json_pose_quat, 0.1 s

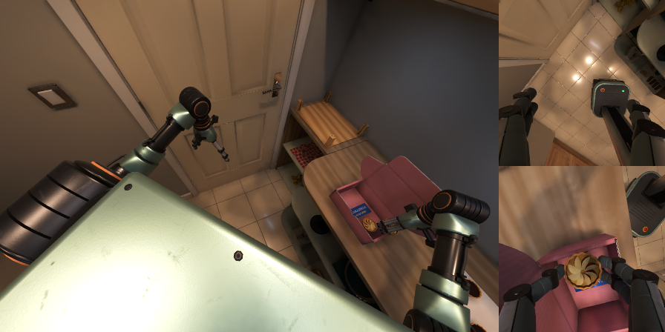R 484 -366 120, 0 0 -100, -57 82 0, 45, tips 0 -31 145, 12 31 146, -12 31 146. L 405 370 217, 0 0 -100, 0 -100 0, 126, tips 0 75 145, 12 -74 147, -12 -74 147. Base. Camera 114 33 765, 47 25 -85, 48 -88 0
{"right": {"position": [0.484, -0.366, 0.120], "rotation": [0.001, 0.301, -0.954, -0.001], "gripper": 0.045, "thumb": [0.000, -0.031, 0.145], "index": [0.012, 0.031, 0.146], "middle": [-0.012, 0.031, 0.146]}, "left": {"position": [0.405, 0.370, 0.217], "rotation": [0.001, 1.000, 0.000, 0.001], "gripper": 0.126, "thumb": [0.000, 0.075, 0.145], "index": [0.012, -0.074, 0.147], "middle": [-0.012, -0.074, 0.147]}, "base": [0.000, 0.000, 0.000]}

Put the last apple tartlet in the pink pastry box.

{"right": {"position": [0.516, -0.321, 0.124], "rotation": [0.002, 0.347, -0.938, 0.000], "gripper": 0.030, "thumb": [0.000, -0.027, 0.145], "index": [0.012, 0.028, 0.146], "middle": [-0.012, 0.028, 0.145]}}
